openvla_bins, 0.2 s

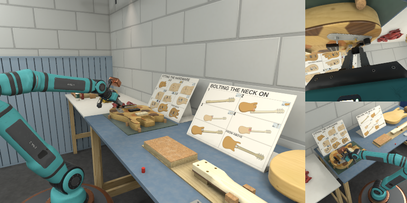R -223 12 1346, 44 44 78, -83 -11 54, 21. Camera 405, 0 -98 -22

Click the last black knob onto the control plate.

127 129 128 128 128 128 1
